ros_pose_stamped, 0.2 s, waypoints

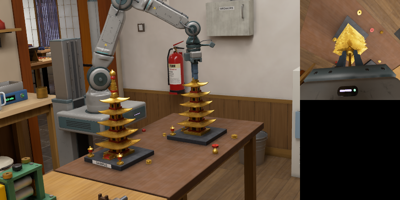R 449 240 299, 0 0 -100, 67 -74 0, 23. Base. Camera 1372 -1443 631, -56 80 -22, 82 57 -6
pose: {position: {x: 0.4492, y: 0.2400, z: 0.2993}, orientation: {x: -0.934, y: -0.357, z: 0.000, w: 0.001}}
gripper: {position: 0.0234}
base: {forward: 0.0000, left: 0.0000, turn_left: 0.000}

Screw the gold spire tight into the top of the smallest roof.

pose: {position: {x: 0.4496, y: 0.2379, z: 0.2992}, orientation: {x: -0.936, y: -0.352, z: 0.000, w: 0.001}}
gripper: {position: 0.0000}
base: {forward: 0.0001, left: 0.0000, turn_left: 0.000}
